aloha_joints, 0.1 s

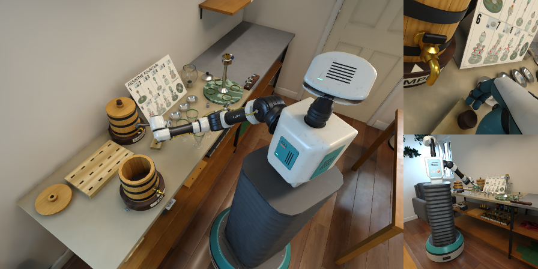R joints 12 43 72 6 -94 99, 346 -645 839, 0 1 -100, -37 -93 -1, 49, tips 15 15 125, 24 79 125, 6 79 125, -10 40 66, -22 39 60. Torso joints 377. Base. Camera 592 278 1857, -34 -58 -74, -87 48 3
[0.203, 0.755, 1.261, 0.106, -1.637, 1.731, 0.51, 0.015, 0.015, 0.125, 0.024, 0.079, 0.125, 0.006, 0.079, 0.125, -0.010, 0.040, 0.066, -0.022, 0.039, 0.060, 0.377, 0.000, 0.000, 0.000]

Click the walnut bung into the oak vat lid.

[0.203, 0.755, 1.262, 0.106, -1.637, 1.731, 0.26, 0.017, 0.030, 0.125, 0.021, 0.066, 0.126, 0.004, 0.065, 0.126, -0.010, 0.041, 0.066, -0.021, 0.039, 0.060, 0.377, 0.000, 0.000, 0.000]
